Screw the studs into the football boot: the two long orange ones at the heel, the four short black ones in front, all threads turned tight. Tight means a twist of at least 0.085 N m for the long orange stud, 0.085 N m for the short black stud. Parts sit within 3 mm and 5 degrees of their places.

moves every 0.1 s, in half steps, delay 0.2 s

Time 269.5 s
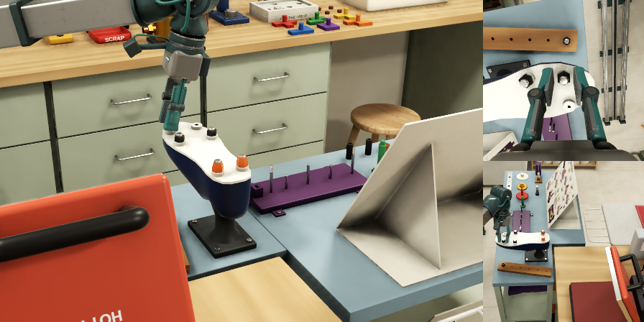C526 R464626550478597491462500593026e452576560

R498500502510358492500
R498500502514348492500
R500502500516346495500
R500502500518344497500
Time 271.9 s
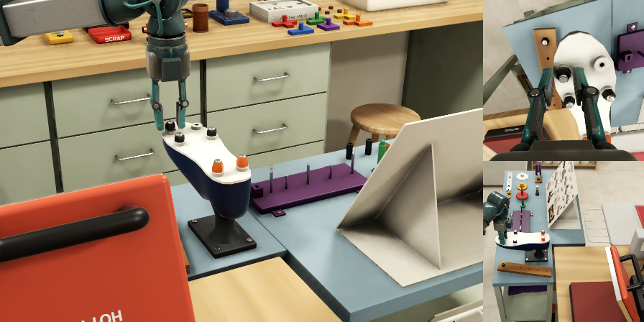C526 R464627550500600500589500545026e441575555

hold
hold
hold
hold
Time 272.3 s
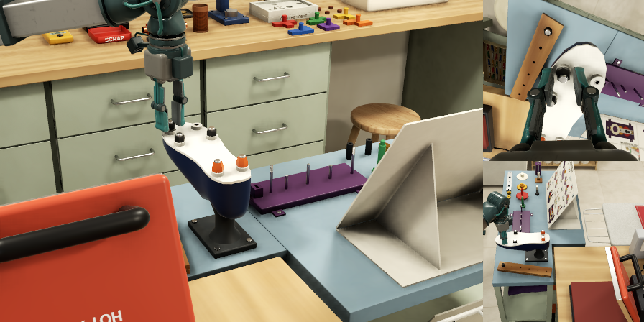C526 R464627550500600500567500575026e441575555

R500500500500500500474
hold
hold
hold
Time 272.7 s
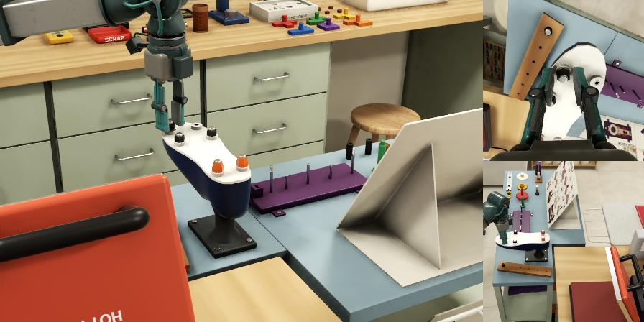C526 R464627550500600500566500575018e441575555

hold
hold
R500500500500504500500
R500500500500526500500
R500500500500556500500
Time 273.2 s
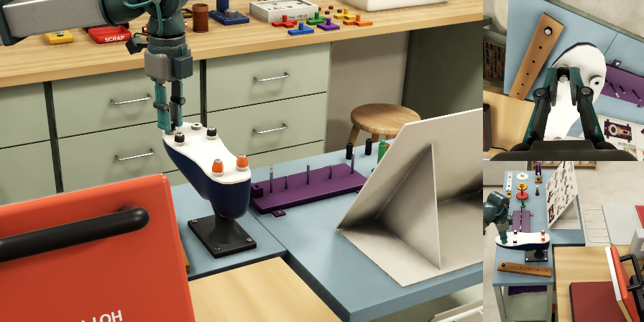C526 R464627550500600500566500575015e441575555

R500500500500594500500
R500500500500622500500
R500500500500640500500
R500500500500648500500
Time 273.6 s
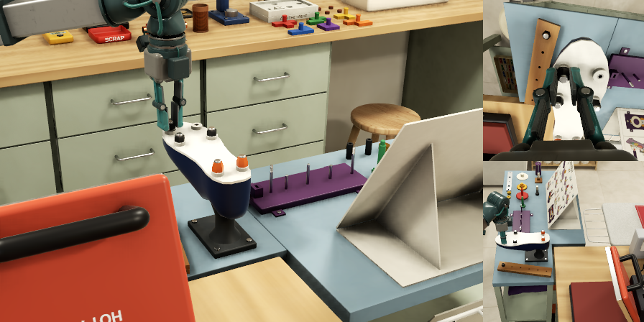C526 R464627550500600500590500543015e441575555

R500500500500652500500
R500500500500652500500
R500500500500652500500
R500500500500652500500
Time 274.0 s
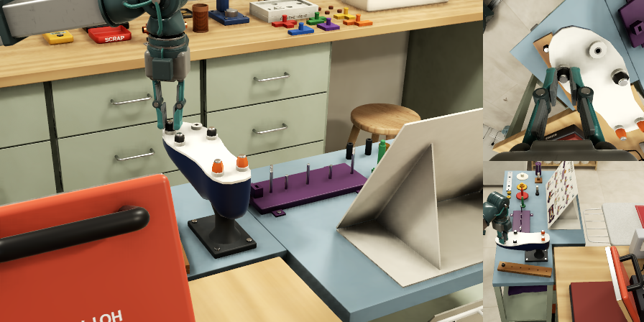C526 R464627550500600500594500466015e440575555

R500500500500654500500
R500500500500654500500
R500500500500654500500
R500500500500652500500
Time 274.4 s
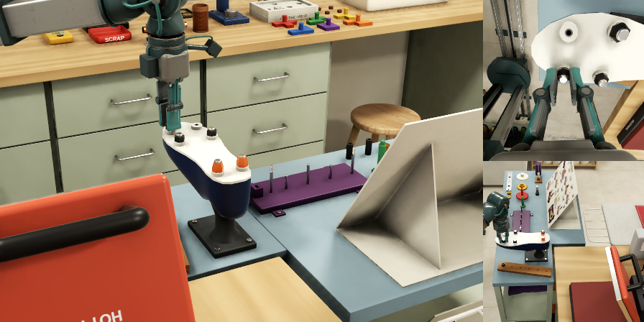C526 R464627550500600500539500408015e440575555

R500500500500652500500
R500500500500652500500
R500500500500654500500
R500500500500654500500
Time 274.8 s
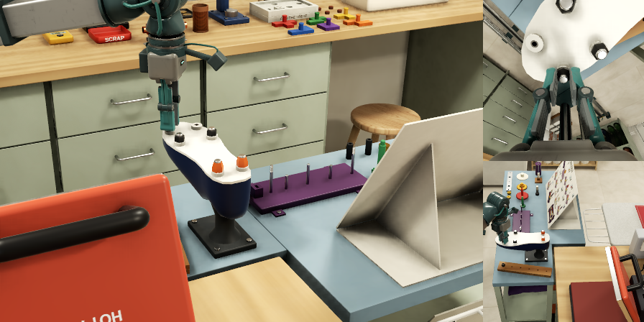C526 R464627550500600500460500408015e440575555

R500500500500654500500
R500500500500652500500
R500500498500652500500
R500500498500652500500
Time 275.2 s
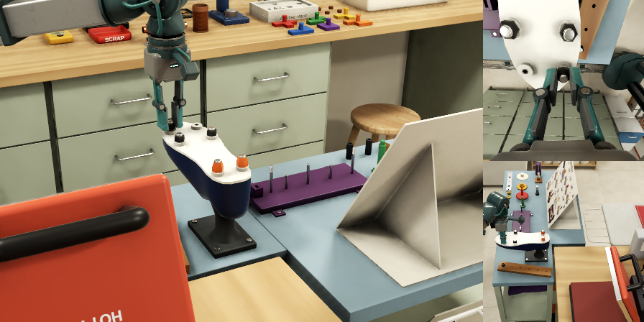C526 R464627550500600500406500466015e440575555

R500500498500654500500
R500500500500654500500
R500500500500654500500
R500500500500652500500
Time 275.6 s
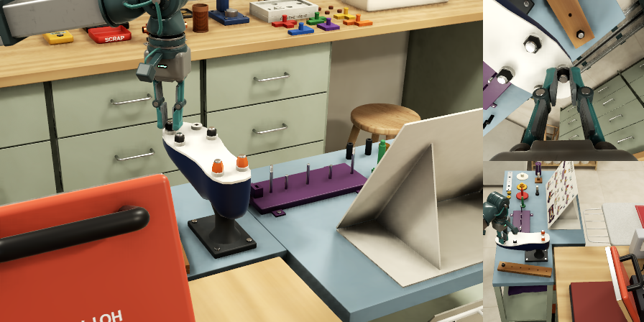C526 R464627550500600500411500546015e440575555

R500500500500652500500
R500500500500646500500
R500500500500608500500
R500500500500564500500
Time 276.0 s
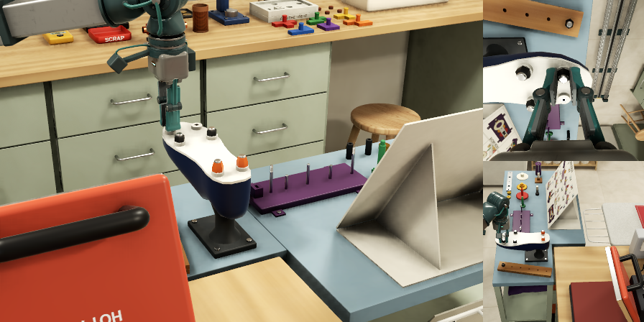C526 R464627550500600500472500596015e440575555

hold
hold
hold
hold
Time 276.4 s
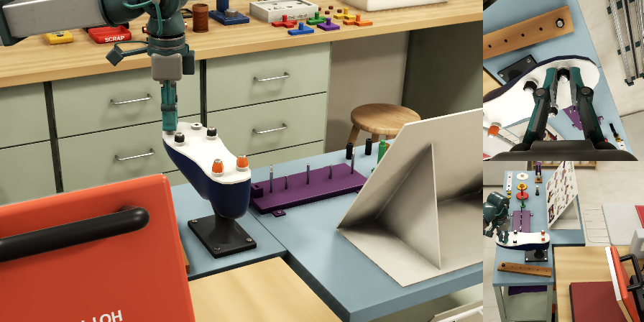C526 R464627550500600500499500600015e440575555

R500500500500500500510
hold
hold
hold
R500500500500496500500
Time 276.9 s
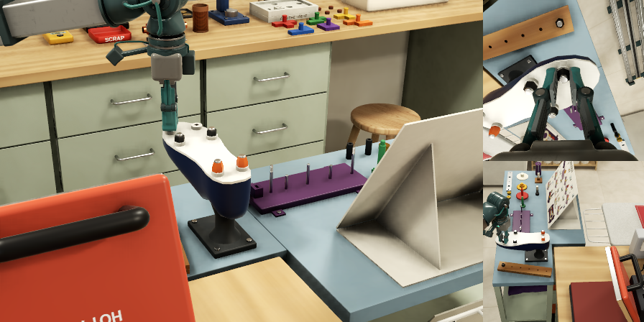C526 R464627550500600500499500600022e440575555

R500500500500472500500
R500500500500442500500
R500500500500406500500
R500500500500376500500
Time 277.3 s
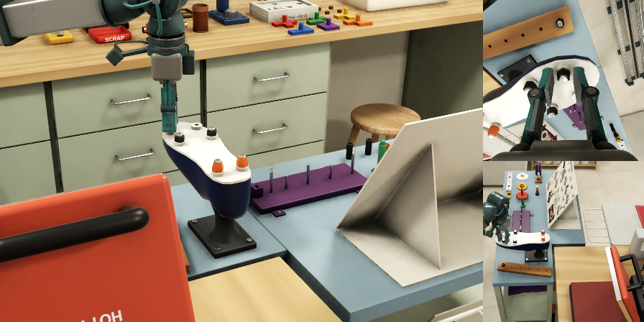C526 R464627550500600500493500600026e440575555

R500500500500358500500
R500500500500348500500
R500500500500346500500
R500500500500344500500
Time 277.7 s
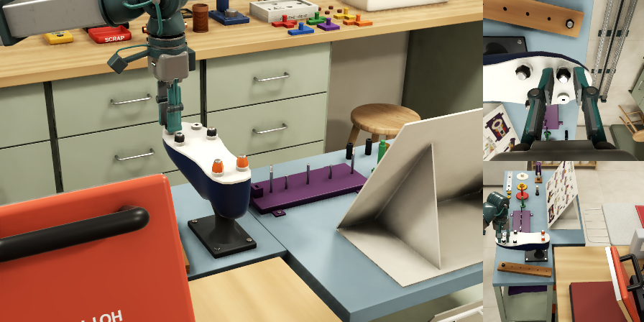C526 R464627550500600500435500576026e440575555

R500500500500344500500
R500500500500344500500
R500500500500344500500
R500500500500344500500
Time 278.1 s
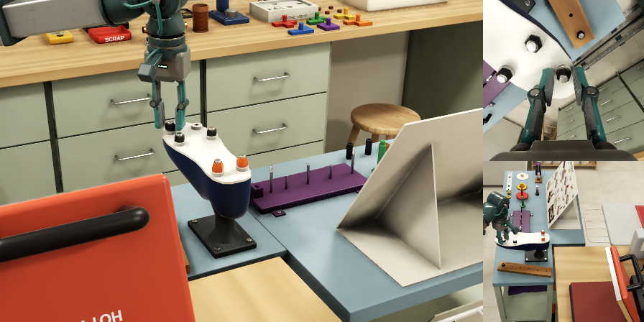C526 R464627550500600500400500503026e440575555

R500500500500344500500
R500500500500346500500
R500500500500346500500
R500500500498344500500
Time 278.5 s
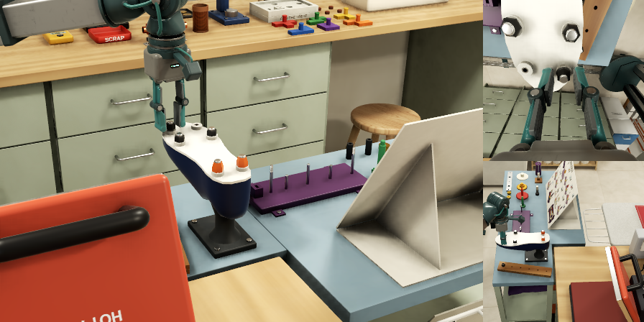C526 R464627550500600500430500428026e440575555

R500500500498344500500
R500500500498344500500
R500500500500344500500
R500500500500344500500
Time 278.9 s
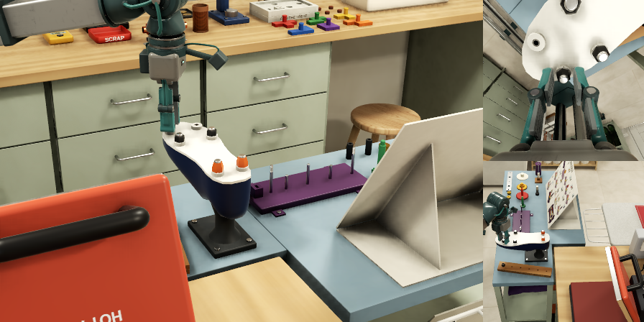C526 R464627550500600500506500400026e440575556

R500500500500344502500
R500500500500344500500
R500500500500344500500
R500500500500344500500
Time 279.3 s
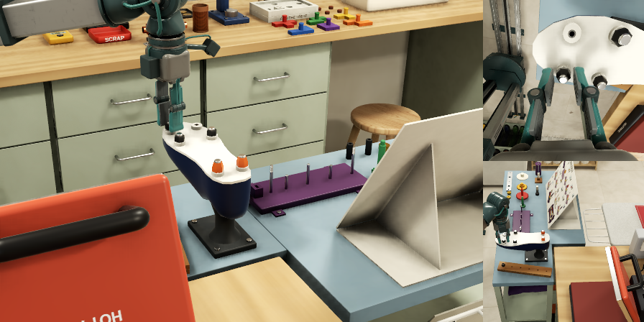C526 R464627550500600500578500437026e440575555

R500500498500344500500
R500500500500352500500
R500500500500390500500
hold
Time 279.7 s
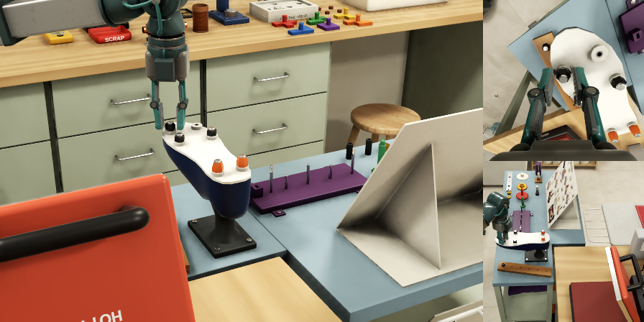C526 R464627550500600500599500515026e440575555

hold
hold
hold
hold
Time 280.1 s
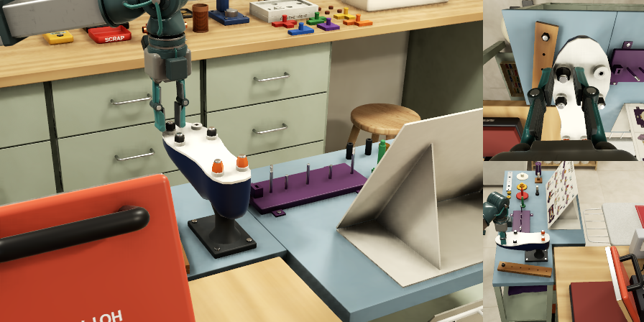C526 R464627550500600500586500550026e440575555

R500500500500500500474
hold
hold
hold
hold
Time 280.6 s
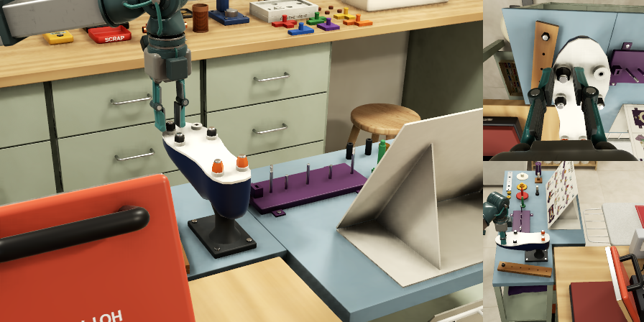C526 R464627550500600500586500551017e440575555

hold
R500500500500504500500
R500500500500526500500
R500500500500556500500
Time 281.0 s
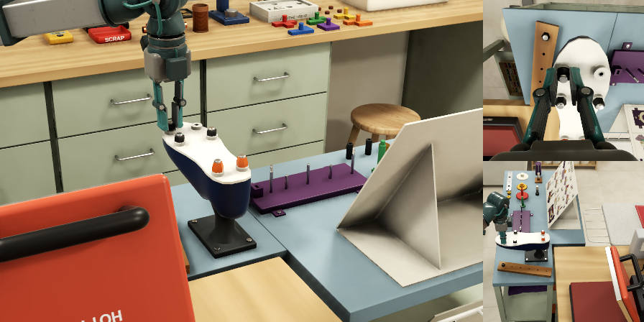C526 R464627550500600500586500551015e440575555

R500500500500594500500
R500500500500624500500
R500500500500644500500
R500500500500652500500
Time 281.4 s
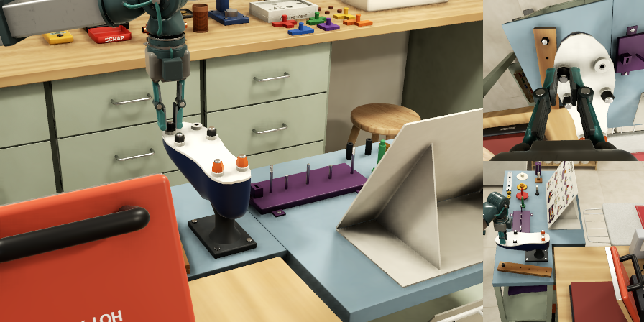C526 R464627550500600500599500513015e440575555

R500500500500654500500
R500500500500654500500
R500500500500656500500
R500500500500656500500
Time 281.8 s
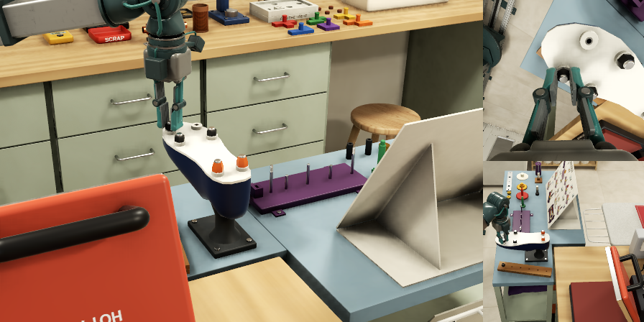C526 R464627550500600500578500437015e440575555

R500500500500656500500
R500500500500656500500
R500500500500656500500
R500500500500656500500
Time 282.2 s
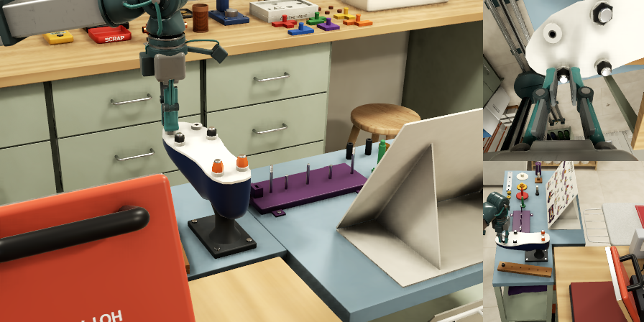C526 R464627550500600500506500400015e440575556

R500500500500656500500
R500500500500656500500
R500500500500656500500
R500500500500656498500
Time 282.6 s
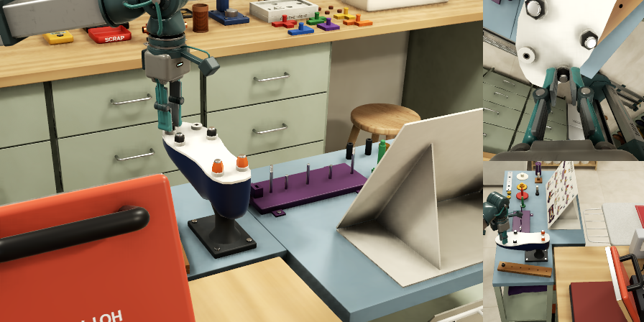C526 R464627550500600500430500428015e440575556

R500500500500656498500
R500500500500656498500
R500500500500656500500
R500500500500656500500
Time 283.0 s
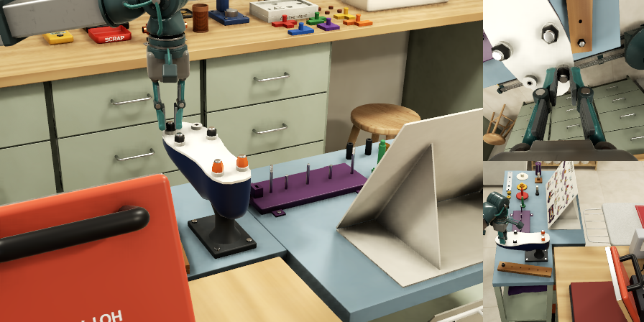C526 R464627550500600500400500504015e440575556

R500500500500656500500
R500500500500656498500
R500500500500656498500
R500500500500648500500
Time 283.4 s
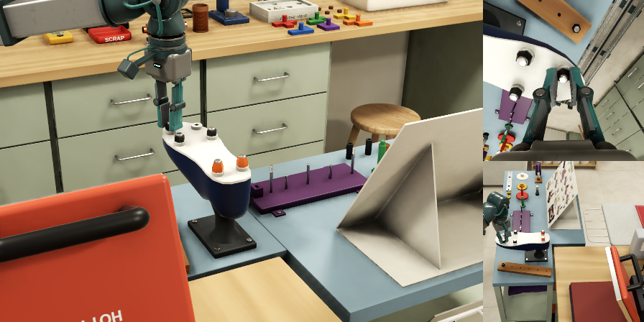C526 R464627550500600500435500576015e441575555

R500500500500610500500
hold
hold
hold
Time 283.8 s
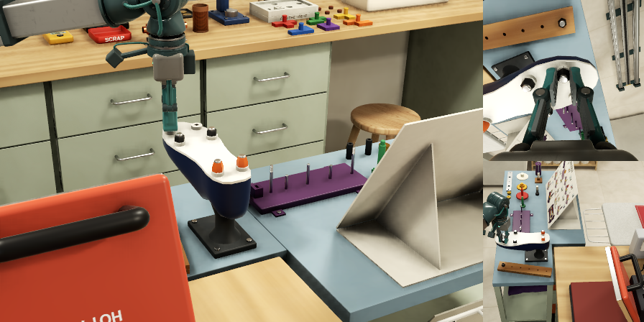C526 R464627550500600500495500600015e440575555

hold
hold
R500500500500500500510
hold
hold
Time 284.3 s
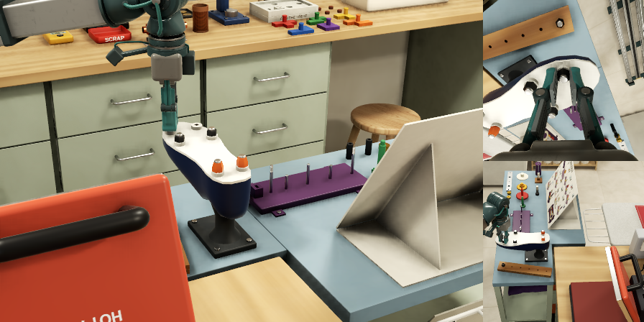C526 R464627550500600500499500600015e440575555

hold
R500500500500496500500
R500500500500474500500
R500500500500444500500
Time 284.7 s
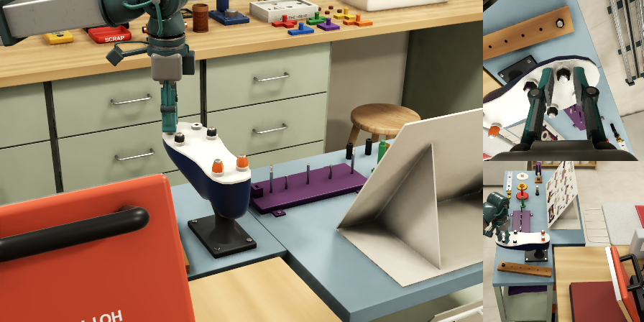C526 R464627550500600500499500600026e440575555

R500500500500406500500
R500500500500376500500
R500500500500358500500
R500500500500348500500
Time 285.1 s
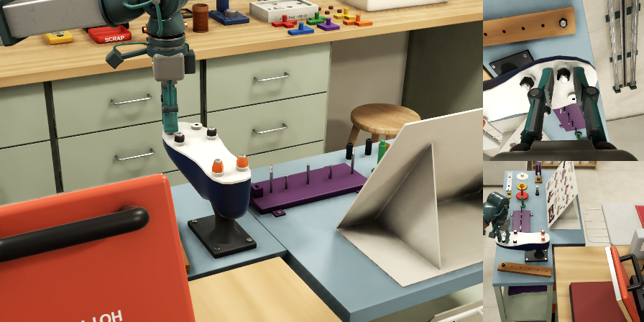C526 R464627550500600500468500595026e440575555

R500500500500346500500
R500500500500344500500
R500500500500344500500
R500500498500344500500
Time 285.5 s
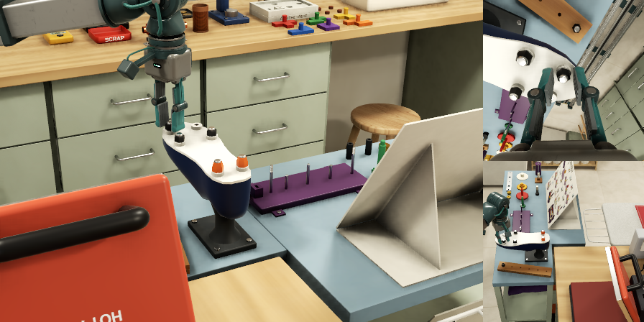C526 R464627550500600500410500543026e440575555

R500500498500344500500
R500500500498344500500
R500500500498344500500
R500500500498344500500
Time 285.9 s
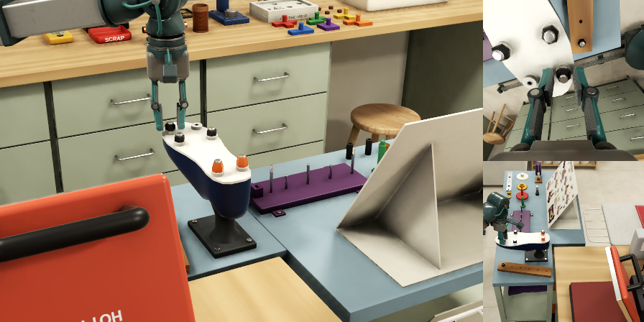C526 R464627550500600500407500463026e440575555

R500500500500346502500
R500500500500346502500
R500500500500344502500
R500500500500344500500
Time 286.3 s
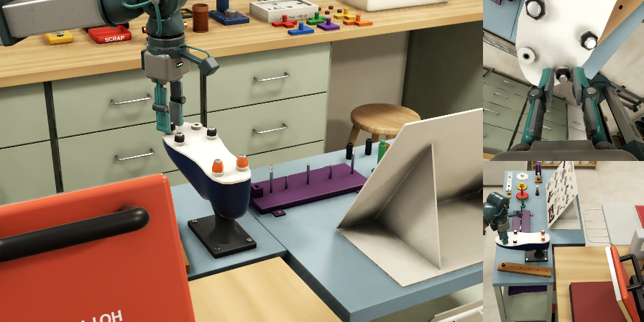C526 R464627550500600500465500406026e440575555

R500500500500344500500
R500500500500344500500
R500500500500344500500
R500500500500344500500
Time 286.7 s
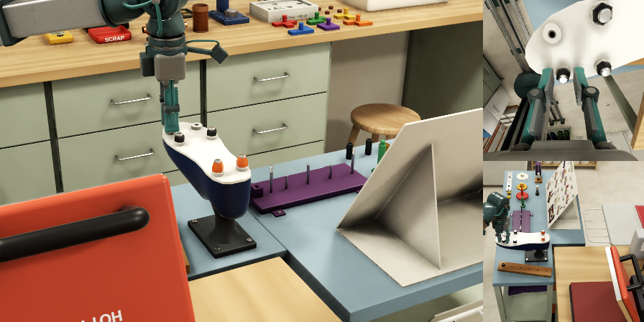C526 R464627550500600500546500411026e440575555

R500500500500344500500
R500500500498344500500
R500500500498344500500
R500500500498352500500
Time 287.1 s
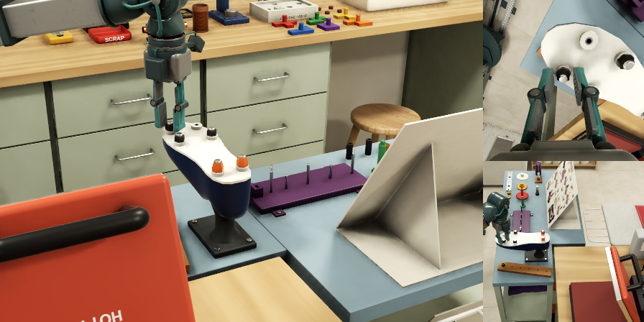C526 R464627550500600500597500474026e440575555

R500500500500390500500
hold
hold
hold
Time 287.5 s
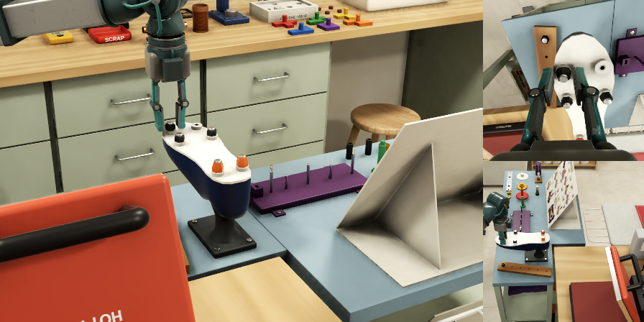C526 R464627550500600500589500545026e440575555

hold
hold
R500500500500500500474
hold
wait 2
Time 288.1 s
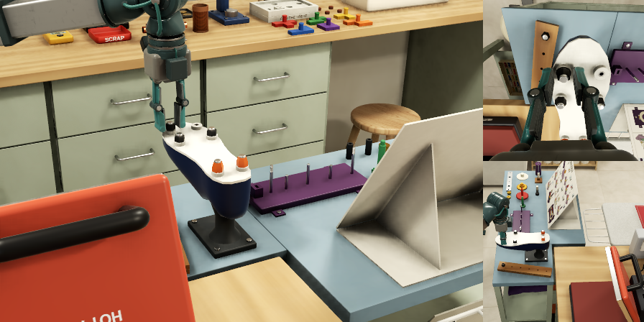C526 R464627550500600500586500551026e440575555

hold
hold
R500500500500504500500
R500500500500526502500
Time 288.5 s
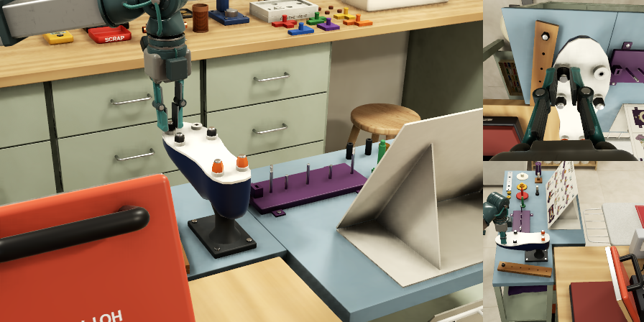C526 R464627550500600500586500551016e440575555

R500500500500556502500
R500500500500594500500
R500500500500624500500
R500500500500642500500
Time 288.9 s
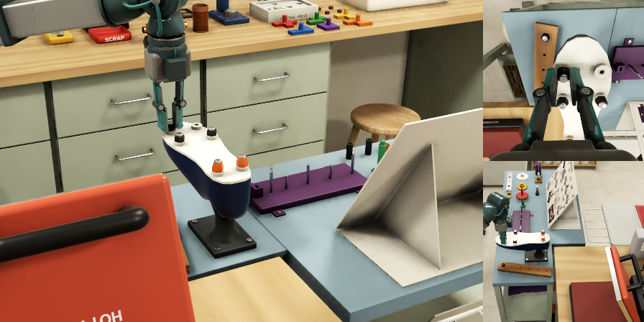C526 R464627550500600500593500536015e440575555

R500500500500652500500
R500500500500654500500
R500500500500656500500
R500500500500656500500
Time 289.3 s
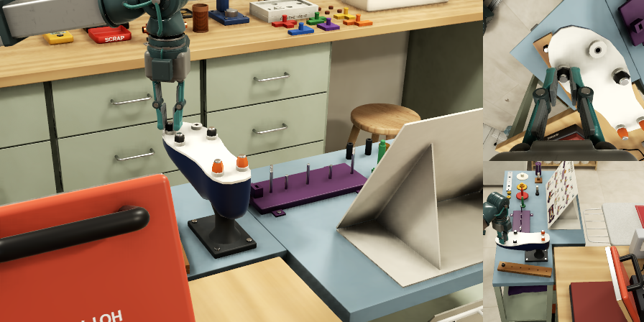C526 R464627550500600500593500464015e440575555

R500500500500656500500
R500500500500656500500
R502500500500656500500
R502500500500656500500
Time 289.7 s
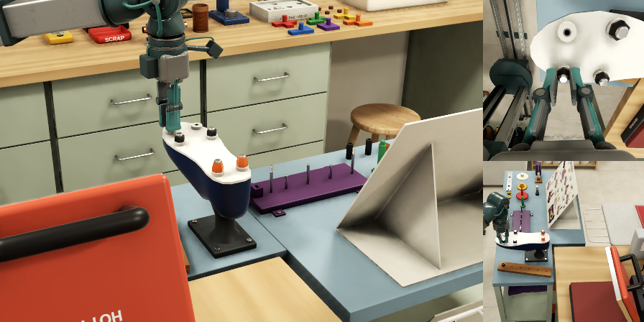C526 R464627550500600500536500407015e440575555

R502500500500650500500
R502500500500626498500
R500500500500596498500
R500500500500570498500
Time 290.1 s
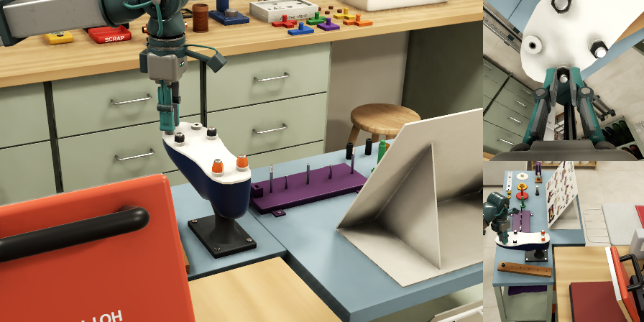C526 R464627550499600500457500410015e441575555

R500500498500558500500
R500500498500552500500
R500500498500556500500
R500500500500582500500
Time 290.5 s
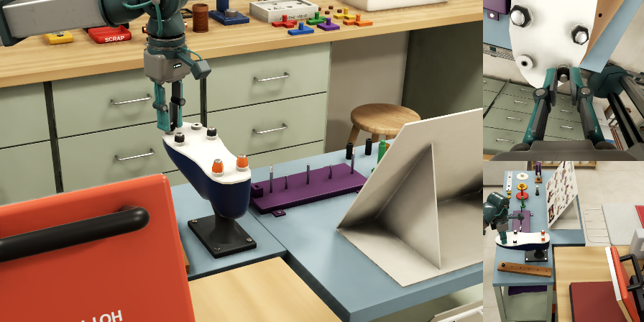C526 R464627550500600500424500435015e440575555

R500500500500612500500
R500500500500638500500
R500500498500650500500
R500500498500654500500
